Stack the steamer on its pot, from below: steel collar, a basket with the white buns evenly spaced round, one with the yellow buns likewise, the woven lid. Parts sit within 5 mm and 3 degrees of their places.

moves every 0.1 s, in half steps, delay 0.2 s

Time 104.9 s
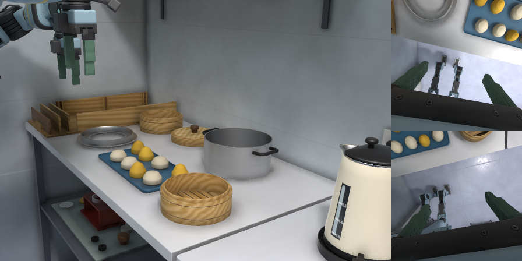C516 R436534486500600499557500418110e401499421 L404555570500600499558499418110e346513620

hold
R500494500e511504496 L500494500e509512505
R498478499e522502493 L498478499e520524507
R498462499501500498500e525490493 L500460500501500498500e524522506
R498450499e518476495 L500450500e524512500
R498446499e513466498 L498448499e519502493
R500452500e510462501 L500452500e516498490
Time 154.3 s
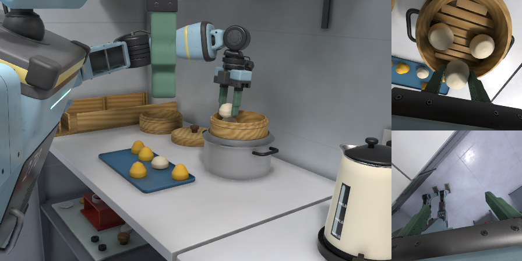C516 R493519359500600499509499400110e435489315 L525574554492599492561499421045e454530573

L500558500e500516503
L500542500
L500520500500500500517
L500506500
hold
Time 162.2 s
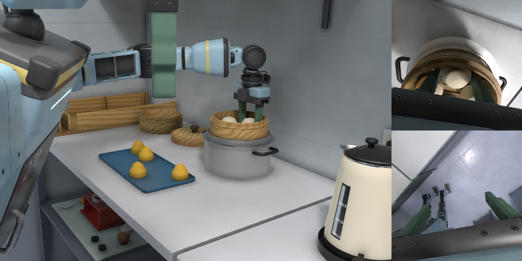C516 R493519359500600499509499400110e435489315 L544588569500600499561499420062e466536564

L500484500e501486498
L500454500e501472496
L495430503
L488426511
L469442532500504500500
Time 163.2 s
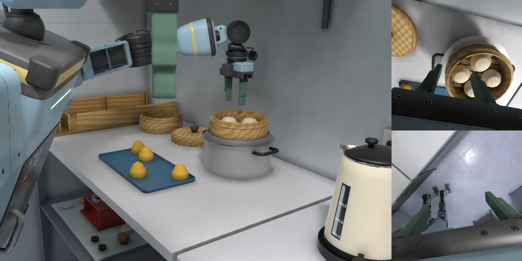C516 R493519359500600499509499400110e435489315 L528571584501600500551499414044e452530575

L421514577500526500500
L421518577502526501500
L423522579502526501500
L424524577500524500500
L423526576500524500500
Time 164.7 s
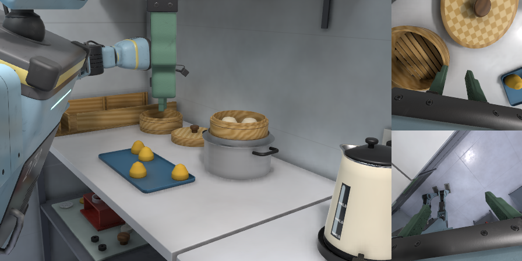C516 R493519359500600499509499400110e435489315 L468594644501600500486500401036e414539588

L487514512
L497502503
hold
hold
hold
L501532498
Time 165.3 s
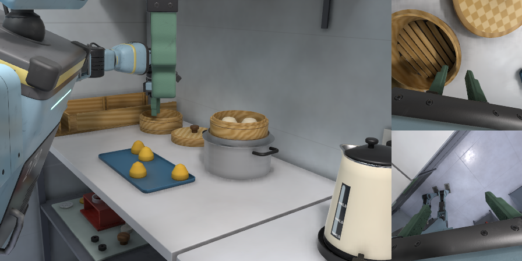C516 R493519359500600499509499400110e435489315 L462599650500600501483501401036e415541588

L500560497498500499489
L500562497
L501548498500500500500
L500526500
L500508500
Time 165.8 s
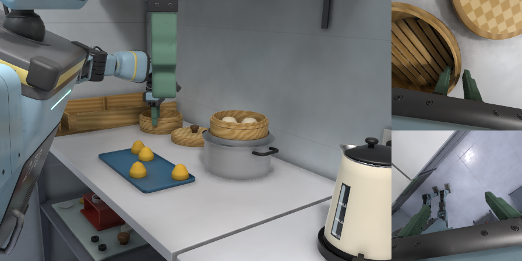C516 R493519359500600499509499400110e435489315 L463610650501600500483500401025e416543588

hold
L500500500500500500475
hold
hold
hold
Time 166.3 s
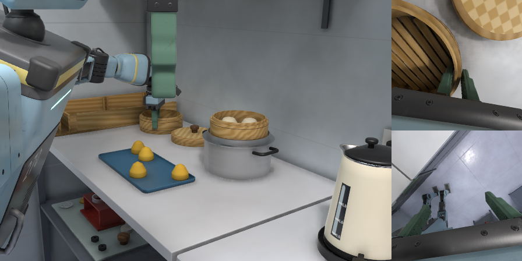C516 R493519359500600499509499400110e435489315 L462612650500600500483500401011e417544588

L500494500
L503470497
L506442490500504500500
L518422471500514500500
L528416453500524500500
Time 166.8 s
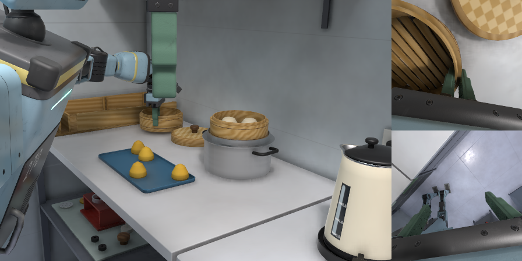C516 R493519359500600499509499400110e435489315 L463608649500600500483500401009e416543588

L535426445501532498500
L533440444500536500500
L535448443500538500500
L536450441500538500500
L537452440500536500500
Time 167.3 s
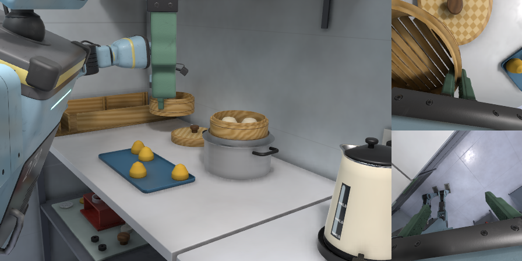C516 R493519359500600499509499400110e435489315 L472587634500600500454500411009e409539589

L539454438500536500500
L539458438500538500500
L540460437500538500500
L541462435501538498500
L540466434501536498500
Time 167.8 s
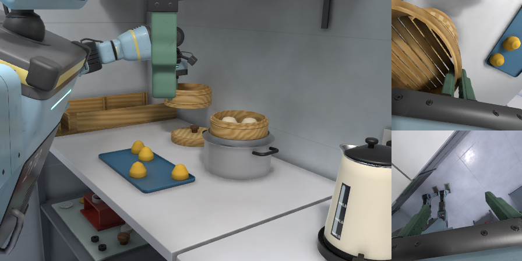C516 R493519359500600499509499400110e435489315 L481576619500600500428500430009e411538589

L540468434498536499500e525490498
L541470432498536499500e531486498
L541472432500538500500e532486497
L542476431500538500500e537488495
L544478429500536500500
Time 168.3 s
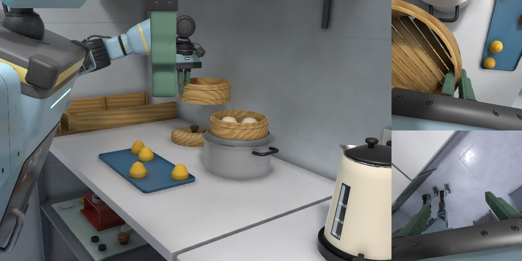C516 R493519359500600499509499400110e434489315 L492567601500600500409500459009e418536588

L544482429501536498500
L544488429500536497500
L544496429498536499500
L546506423500534500500
L549514420500530500500
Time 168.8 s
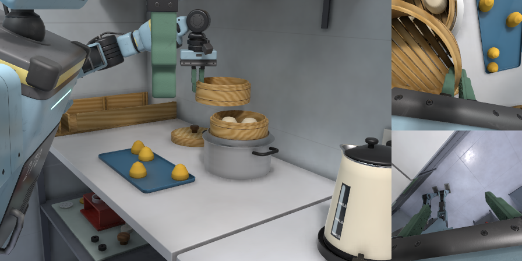C516 R493519359500600499509499400110e435489315 L505563579500600500400500497009e432533585

L541522432498520499500e540498485
L529524451500508497500e525498490
L514516475500502497500
hold
hold
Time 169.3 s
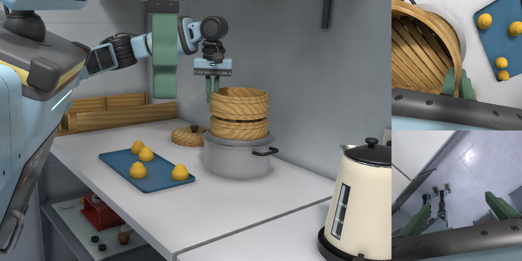C516 R493519359500600499509499400110e435489316 L514568564500600500401500513009e441533581

hold
hold
L500504500
L500508500
L500510500
L500510500
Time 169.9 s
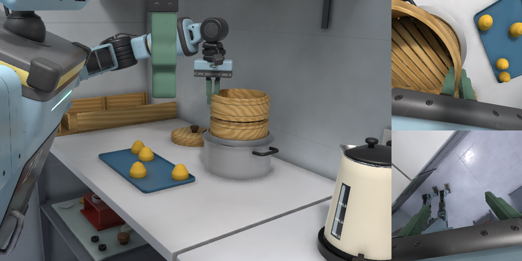C516 R493519359500600499509499400110e435489316 L514569564500600500401500513009e441533581

L500510500
L500510500
L500510500
L500508500
L500504500
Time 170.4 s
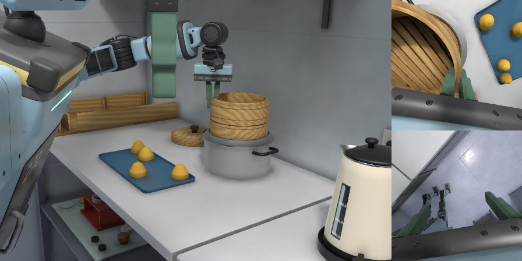C516 R493519359500600499509499400110e435489316 L514572564500600500401500513009e440534582

L500498500
hold
hold
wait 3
L502500501500500500521
hold
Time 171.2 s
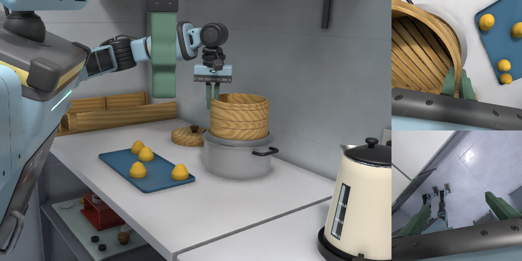C516 R493519359500600499509499400110e435489316 L514572564500600500401500513009e440534582

hold
hold
L499488502
L500462500
L494440500
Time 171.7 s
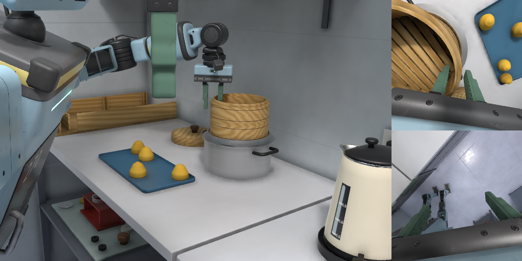C516 R493519359500600499509499400110e435489316 L514571564500600500401500513030e440534582

L486432501
L465446506500504500530
L436478513500508500500
L412508518500510500500
L403532519500512500500
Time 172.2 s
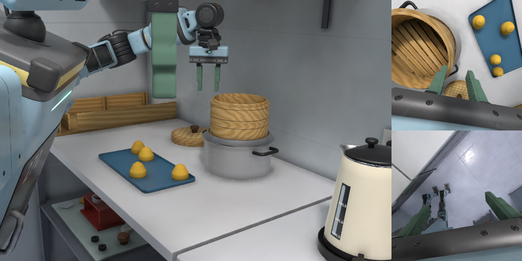C516 R493519359500600499509499400110e435489316 L509558565501600500401501515045e440531582

L408548517500514500500
L416558517499514502500
L423564515499514502500
L427570513500514500500
L431578514500514500500
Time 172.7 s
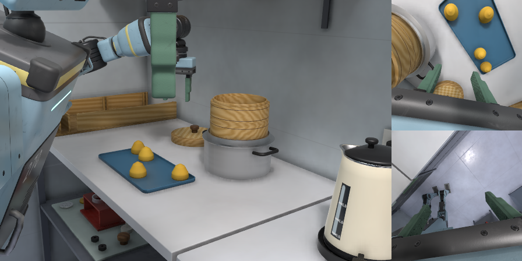C516 R493519359500600499509500400110e435489316 L482571570501600500404501528060e410538589

L438582512499514502500e422514495
L445586511499512502500e434512493
L452586509500512500500e443508490
L461580508501510498500e453502490
L469568505500506500500e470502492
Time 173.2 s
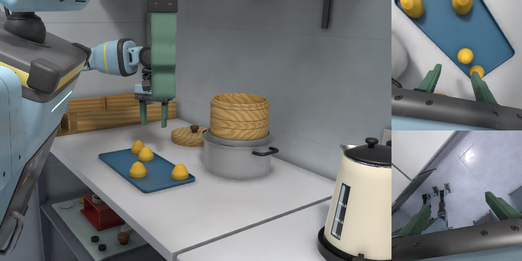C516 R493519359500600499509499400110e435490316 L467591573500600499408501538060e392541588

L482544503e483500495
L493520502e496504499
hold
hold
L500502500
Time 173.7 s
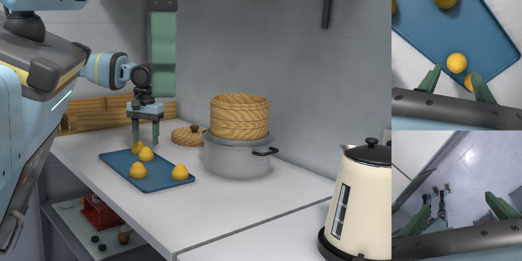C516 R493519359500600499509499400110e435489316 L461604574501600499409501542060e385541586

L500514500
L500542500502500501500
L500560500
L500556500
L500538500
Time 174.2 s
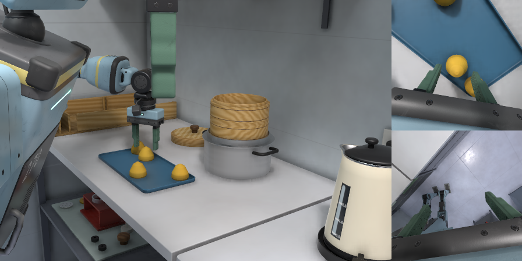C516 R493519359500600499509499400110e435489315 L461612574500600500409500542060e387541586

L498516499
hold
L500500500
L500500500500500500483
L500500500
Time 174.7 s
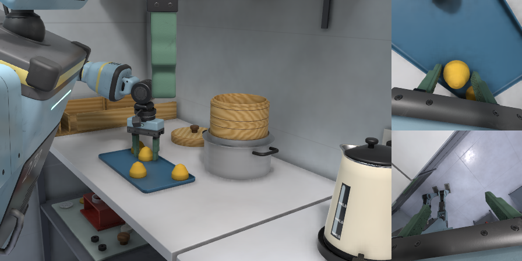C516 R493519359500600499509499400110e435489315 L461616574500600500409500542060e388541587

hold
hold
hold
hold
L500486500
L502458501
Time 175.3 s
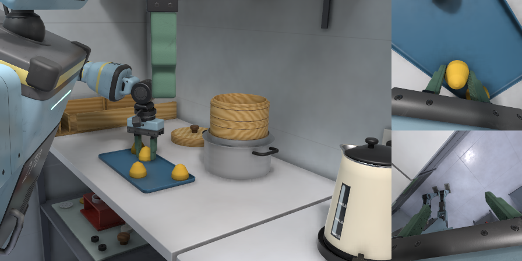C516 R493519359500600499509499400110e435489315 L461617574500600500409500542043e388541587

L507428504500494500500
L516406509500484500500
L526400515500476500500e517504505
L538406517500468500500e536506508
L548414518500464500500
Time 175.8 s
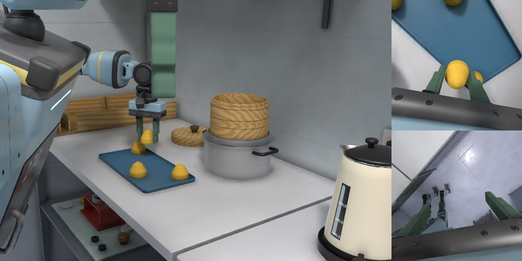C516 R493519359500600499509499400110e435489315 L464600575500600500406500534043e387540586

L554420518499462502500
L561424516499462502500
L567426511500462500500
L573432505500464500500
L577436501500464500500
